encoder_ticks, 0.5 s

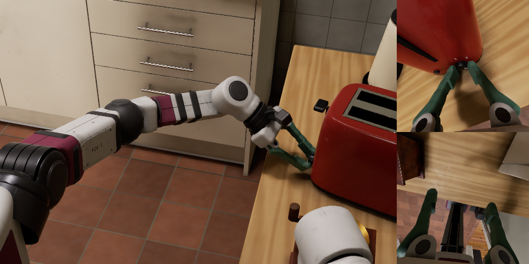R joints 111 -1 4 -156 107 -154, 523 61 207, 0 0 -100, 0 -100 0, 100. L joints 6 70 45 -58 49 -83, 477 608 35, 81 -9 -58, -24 -95 -19, 21. Torso joints 680. Camera 485 -381 934, -18 74 -65, 97 25 1
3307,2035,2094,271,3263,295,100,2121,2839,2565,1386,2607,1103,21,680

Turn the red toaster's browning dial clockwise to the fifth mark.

3303,2035,2101,270,3267,297,100,1996,2848,2755,1365,2335,1005,12,680
